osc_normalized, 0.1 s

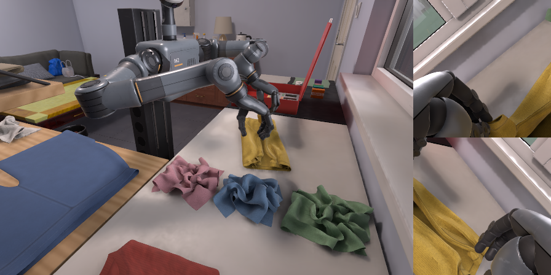R 542 -244 878, 0 1 -100, 86 51 1, 35, tips 16 21 124, 26 72 125, 6 73 124, -15 73 121. L 524 11 859, 18 -1 -98, -98 -4 -18, 0, tips 17 -46 120, 24 -57 124, 6 -55 124, -13 -51 121. Base. Camera 726 -876 1199, -43 77 -47, 87 49 0

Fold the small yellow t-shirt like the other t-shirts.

[0.000, 0.000, 0.000, 0.000, 0.000, 0.000, 0.27, 0.000, 0.000, 0.000, 0.000, 0.000, 0.000, 0.000, 0.000, 0.000, 0.000, 0.000, 0.000, 0.050, 0.012, 0.018, -0.011, 0.060, 0.075, 1.00, 0.000, 0.000, 0.000, 0.000, 0.000, 0.000, 0.000, 0.000, 0.000, 0.000, 0.000, 0.000, 0.000, 0.000, 0.000]
